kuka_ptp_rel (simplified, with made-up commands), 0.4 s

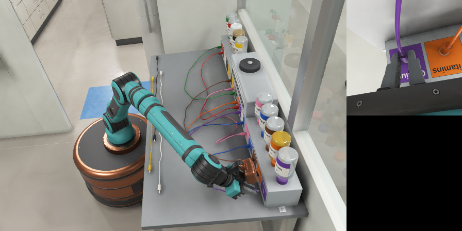R joints 48 34 65 45 59 -72, 842 -661 63, 72 10 -68, -14 99 0, 13. Camera 733 -1285 1031, -16 72 -68, 99 12 -11

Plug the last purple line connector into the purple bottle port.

PTP_REL {A1 -0.03, A2 0.21, A3 -0.22, A4 0.32, A5 0.22, A6 -0.15}
GRIP(0.2)
